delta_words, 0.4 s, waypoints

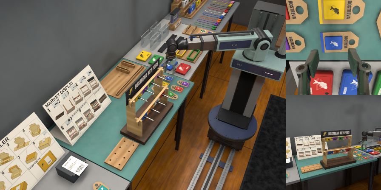R 200 1279 1613, 0 100 -1, -89 0 45, 54. Base. Camera 2148, 0 68 73, 100 0 0

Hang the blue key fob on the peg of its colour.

R left 2 down 47 near 1 tipaway 0 B500500500
